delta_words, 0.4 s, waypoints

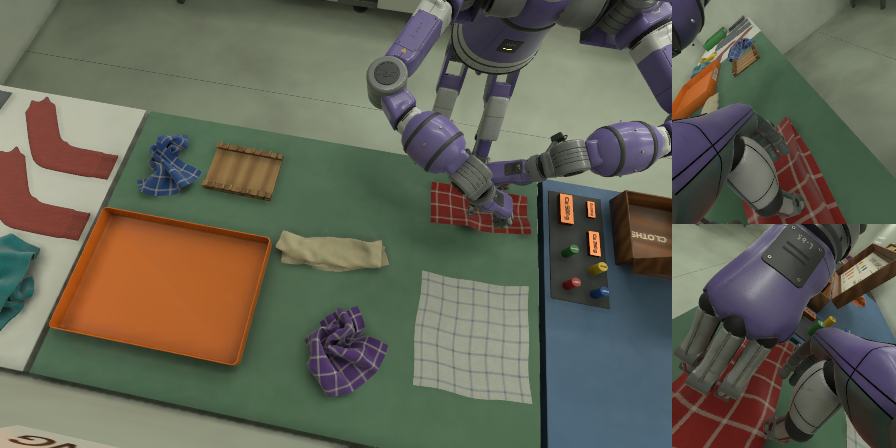R 410 905 401, 0 100 0, 99 0 -17, 49, tips 15 15 124, 21 79 125, 4 79 125, -12 79 122. L 434 906 485, 0 100 0, 99 0 -17, 49, tips 15 -15 124, 21 -79 125, 4 -80 126, -13 -80 122. Base. Camera 971, 2 93 38, 100 -2 0

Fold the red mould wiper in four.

R right 5 down 44 near 2 ccw 1 open 1t500500500i500500500m500500500r500500500 L left 9 down 44 near 1 ccw 1 tipleft 1 open 1t500500500i500500500m500500500r500500500 B500500500
